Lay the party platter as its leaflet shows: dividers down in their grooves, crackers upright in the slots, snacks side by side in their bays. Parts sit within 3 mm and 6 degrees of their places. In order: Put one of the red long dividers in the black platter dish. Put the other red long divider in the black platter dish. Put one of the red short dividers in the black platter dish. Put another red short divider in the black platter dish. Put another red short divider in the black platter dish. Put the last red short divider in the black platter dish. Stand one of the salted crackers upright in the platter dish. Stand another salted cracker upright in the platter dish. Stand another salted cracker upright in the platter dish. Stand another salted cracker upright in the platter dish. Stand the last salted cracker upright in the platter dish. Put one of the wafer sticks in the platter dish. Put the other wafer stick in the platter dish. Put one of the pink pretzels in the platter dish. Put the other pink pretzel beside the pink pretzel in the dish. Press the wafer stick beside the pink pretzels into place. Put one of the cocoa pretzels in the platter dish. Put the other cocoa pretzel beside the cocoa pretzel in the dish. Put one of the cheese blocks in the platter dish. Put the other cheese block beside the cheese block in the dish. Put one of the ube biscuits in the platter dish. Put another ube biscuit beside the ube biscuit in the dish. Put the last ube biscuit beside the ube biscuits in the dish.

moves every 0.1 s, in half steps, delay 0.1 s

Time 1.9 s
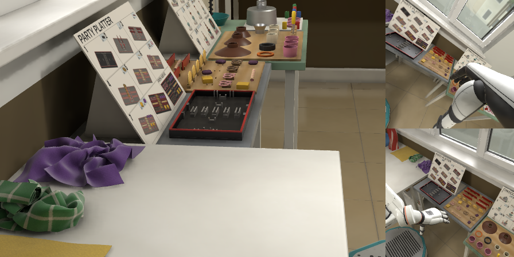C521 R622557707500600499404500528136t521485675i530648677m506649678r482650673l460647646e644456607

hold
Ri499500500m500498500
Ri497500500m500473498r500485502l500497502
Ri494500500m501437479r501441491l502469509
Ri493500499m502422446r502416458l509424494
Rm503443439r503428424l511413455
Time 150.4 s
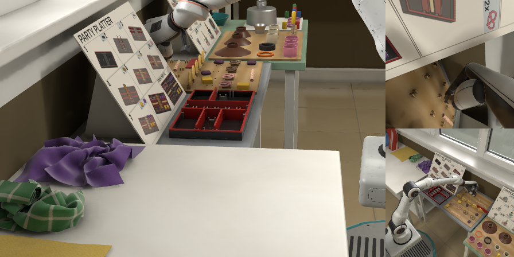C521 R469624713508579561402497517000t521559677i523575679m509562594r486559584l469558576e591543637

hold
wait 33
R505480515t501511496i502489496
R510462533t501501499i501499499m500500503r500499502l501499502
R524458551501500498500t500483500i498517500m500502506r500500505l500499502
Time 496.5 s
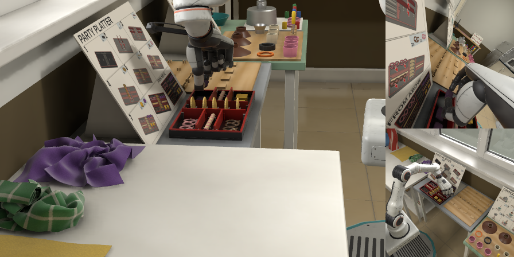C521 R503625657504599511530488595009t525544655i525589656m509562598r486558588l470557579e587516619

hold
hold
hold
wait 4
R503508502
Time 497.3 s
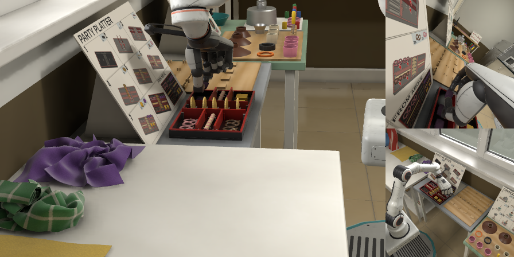C521 R503625656505599511531488594009t525544655i525589656m509562598r486558588l470557579e586517619

R503516502501502503500
R503518502
R502512501
hold
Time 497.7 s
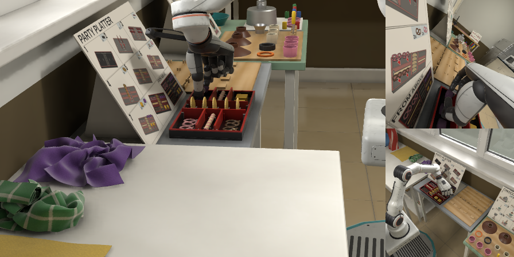C521 R503628656504599511532488594009t525544655i525589656m509562598r486558588l470557579e585518619

hold
hold
Rt500501500i500499500
Rt501500500i500499500
R502494501t500499500i500501500
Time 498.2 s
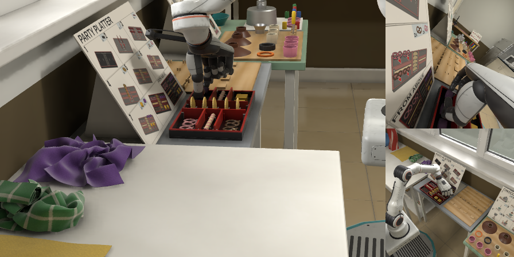C521 R503629656504599511532488594009t525544655i525589657m509562598r486558588l470557579e585518619

R503486499t500498500i500502500
R503480499
R502482501t500499500m500500501r500500501l500500501
R502488501m500500504r500500503l500500502
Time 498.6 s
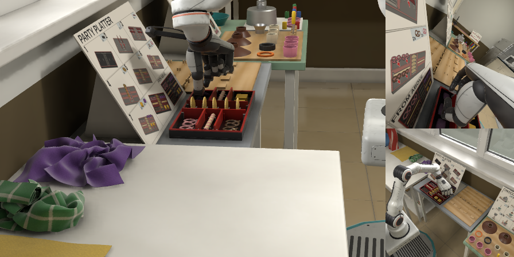C521 R503627656504599511532488594012t525543655i525590657m509562598r486558588l470557579e586517619

R502494501m500500505r500499504l501499504
Rm500500503r500499504
Rm500500503l500499502
Rr500500502l500499501
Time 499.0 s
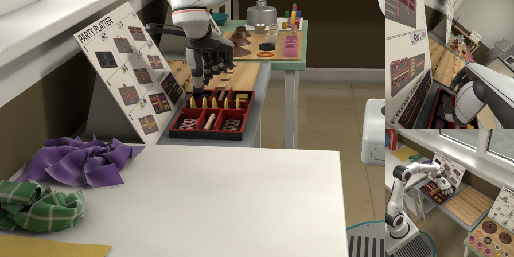C521 R503625656504599511532488594013t525542655i525591657m509561603r486558592l470556583e586517619

hold
Rm500501501r500500501l501500501
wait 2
R503472499t499495500i499505500
R506444494t499494500i499506500
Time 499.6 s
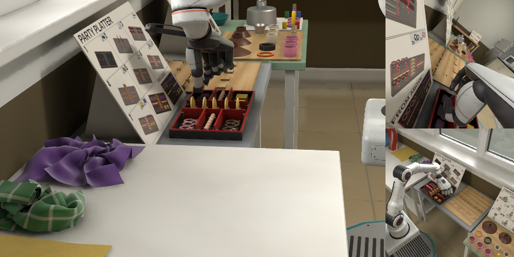C521 R503625656504599511532488594013t525542655i525591657m509562605r486557594l470556585e586517619

R512430477497500501500
R523436457496500500500
R533448438496500500500
R542462424494500501500
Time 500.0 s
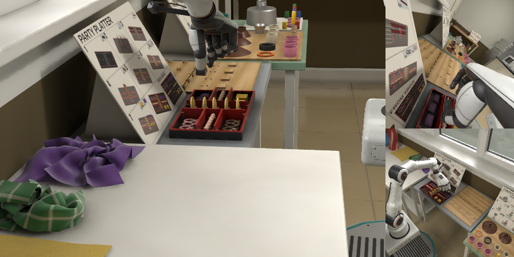C521 R506611649503600509532490594021t524537655i524597657m509562605r486557594l470556585e593513618

R543470418494500501500
R543470418493500500500
R543472418493500500500
R543472418493500500500
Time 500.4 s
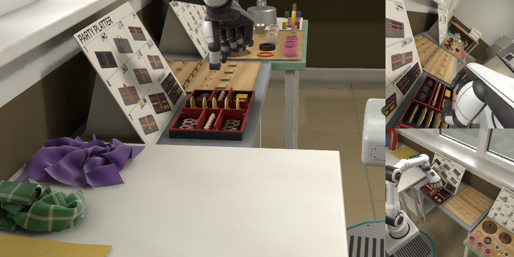C521 R515604631501600505532495595022t524536655i524597657m509562605r486557594l470556585e603508615

R537474428493500500500
R531478441494500498500
R523486460494500498500
R515492474
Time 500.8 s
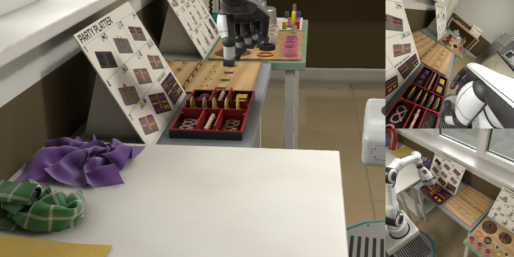C521 R522599616500600502532498595022t524536655i524597657m509562605r486557594l470556585e610506613

R508496488
R504500498
hold
hold
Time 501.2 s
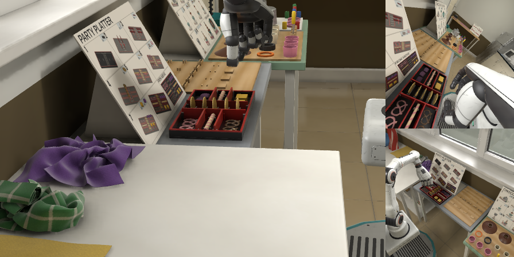C521 R523598614501600501532499595022t524536655i524597657m509562605r486557594l470556585e611506612

R502498501
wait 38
Rt500499500i500501501
Rt500494507i498508509
Rt500481518i497526519
Rt501466521i497541518
Rt498457513i500536510
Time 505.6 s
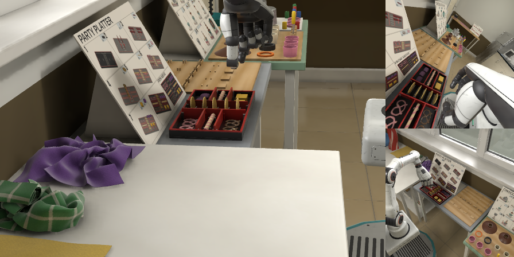C521 R523598614501600501532499595034t524529663i522608668m509562605r486557594l470556585e611506612

Rt498468503i501524500
hold
Rt499494499
Ri500504499
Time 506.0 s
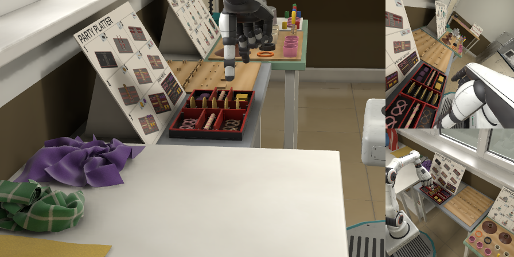C521 R523598614501600501532499595096t522486676i521644677m509562605r486557594l470556585e611506612

hold
Rt500499500
Rt500502501
R501498513500494500500t500510502i500495502
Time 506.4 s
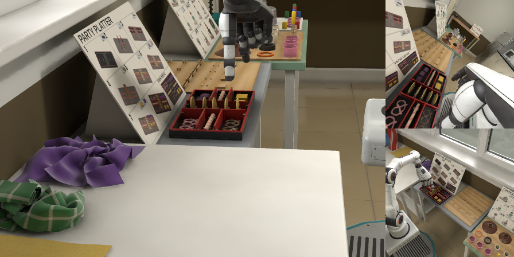C521 R523598614501600501532499595099t521484675i521648676m509562605r486557594l470556585e611506612

R499496531500482500500t500509502i500489502
R498498539500472500500t500505501i500496502
R498504539499466502500t500502500i500498500
R498510537499462502500i500502498
